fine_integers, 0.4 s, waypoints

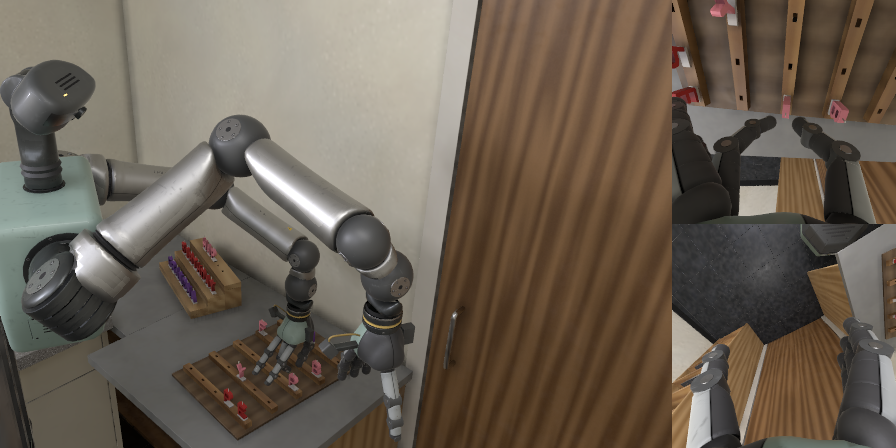R 501 -454 1296, 0 0 -100, 0 100 0, 126, tips 0 -75 145, 23 74 147, 0 74 147, -23 74 147. L 552 41 963, -6 -1 -100, 94 34 -6, 18, tips 0 19 145, 23 -102 129, 0 -16 146, -23 -100 131. Base. Camera 100 -1130 2006, 38 81 -45, 92 -40 5
50120,-45385,129635,0,-31398,-31,12610,0,-7531,14509,2303,7363,14674,0,7363,14674,-2303,7363,14674,55183,4131,96318,-17775,-25379,665,1756,0,1877,14503,2303,-10212,12943,0,-1649,14625,-2303,-10004,13150,0,0,0

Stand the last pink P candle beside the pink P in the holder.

50129,-45335,129645,1,-31395,-22,12610,0,-7528,14510,2303,7360,14675,0,7360,14675,-2303,7360,14675,55179,3840,96025,-17719,-25408,702,1767,0,1868,14496,2303,-10171,12995,0,-1711,14668,-2303,-10344,12816,16,16,-4
